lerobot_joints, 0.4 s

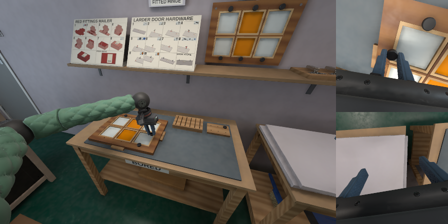R joints -59 85 81 126 101 -109 33, 484 -559 287, 0 0 -100, 0 100 0, 110. L joints 74 50 -77 116 87 -86 55, 682 161 74, -2 -19 -98, 16 97 -19, 23. Torso joints 443. Base. Head 6 32. Camera 147 7 564, 84 9 -54, 10 -99 0
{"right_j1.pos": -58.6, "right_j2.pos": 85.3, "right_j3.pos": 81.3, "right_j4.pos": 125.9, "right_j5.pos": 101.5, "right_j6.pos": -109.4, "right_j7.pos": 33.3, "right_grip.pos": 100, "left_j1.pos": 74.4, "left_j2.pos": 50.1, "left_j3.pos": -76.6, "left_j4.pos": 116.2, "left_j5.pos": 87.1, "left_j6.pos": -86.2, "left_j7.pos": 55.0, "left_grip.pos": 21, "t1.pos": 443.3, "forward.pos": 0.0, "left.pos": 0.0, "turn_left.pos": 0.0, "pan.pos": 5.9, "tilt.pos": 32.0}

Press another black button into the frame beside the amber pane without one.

{"right_j1.pos": -58.7, "right_j2.pos": 85.3, "right_j3.pos": 81.3, "right_j4.pos": 125.8, "right_j5.pos": 101.4, "right_j6.pos": -109.4, "right_j7.pos": 33.2, "right_grip.pos": 100, "left_j1.pos": 71.7, "left_j2.pos": 61.7, "left_j3.pos": -74.2, "left_j4.pos": 118.6, "left_j5.pos": 91.1, "left_j6.pos": -83.7, "left_j7.pos": 45.6, "left_grip.pos": 0, "t1.pos": 443.5, "forward.pos": 0.0, "left.pos": 0.0, "turn_left.pos": 0.0, "pan.pos": 5.9, "tilt.pos": 32.0}
